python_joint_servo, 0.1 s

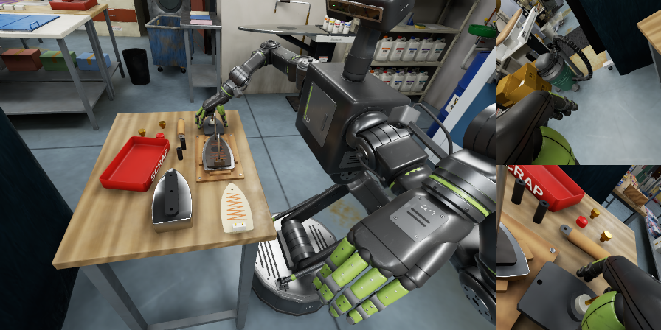R joints 80 83 -88 137 -129 64 -114, 394 -280 868, 2 6 -100, 100 -2 2, 96, tips 15 -9 124, 23 102 126, 6 103 125, -10 40 65, -21 39 59. L joints -25 77 84 120 87 -115 27, 269 479 1099, 1 0 -100, -97 -26 -1, 96, tips 15 12 123, 21 -106 124, 4 -106 125, -13 -107 122, -28 -104 102. Torso joints 336. Base. Camera 462 596 1406, -20 -73 -65, -98 20 6
right.servo_j([1.397, 1.442, -1.532, 2.388, -2.252, 1.109, -1.995])
right.gripper.move(0.096)
right.move_thumb(0.015, -0.009, 0.124)
right.move_index(0.023, 0.102, 0.126)
right.move_middle(0.006, 0.103, 0.125)
right.move_ring(-0.010, 0.040, 0.065)
right.move_little(-0.021, 0.039, 0.059)
left.servo_j([-0.434, 1.344, 1.474, 2.094, 1.512, -2.007, 0.466])
left.gripper.move(0.096)
left.move_thumb(0.015, 0.012, 0.123)
left.move_index(0.021, -0.106, 0.124)
left.move_middle(0.004, -0.106, 0.125)
left.move_ring(-0.013, -0.107, 0.122)
left.move_little(-0.028, -0.104, 0.102)
torso.move(0.336)
base.move(0.000, 0.000, 0.000)

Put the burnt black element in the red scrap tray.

right.servo_j([1.434, 1.446, -1.496, 2.396, -2.184, 1.148, -2.022])
right.move_ring(-0.010, 0.040, 0.066)
